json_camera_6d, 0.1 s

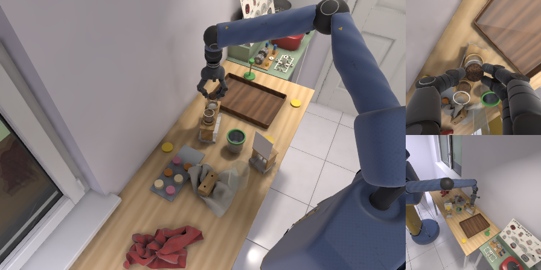R 47 -202 1531, 0 62 78, 99 -10 7, 33, tips 0 -28 176, 15 27 178, -15 28 178. Base. Camera 1294, 0 -61 -79
{"arm": {"position": [0.047, -0.202, 1.531], "rotation": [-0.124, -0.778, 0.616, 0.992, -0.100, 0.073], "gripper": 0.033, "thumb": [0.000, -0.028, 0.176], "index": [0.015, 0.027, 0.178], "middle": [-0.015, 0.028, 0.178]}, "base": [0.000, 0.000, 0.000]}

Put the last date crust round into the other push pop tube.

{"arm": {"position": [0.047, -0.199, 1.535], "rotation": [-0.124, -0.779, 0.614, 0.992, -0.099, 0.075], "gripper": 0.019, "thumb": [0.000, -0.022, 0.175], "index": [0.015, 0.023, 0.177], "middle": [-0.015, 0.023, 0.177]}, "base": [0.000, 0.000, 0.000]}
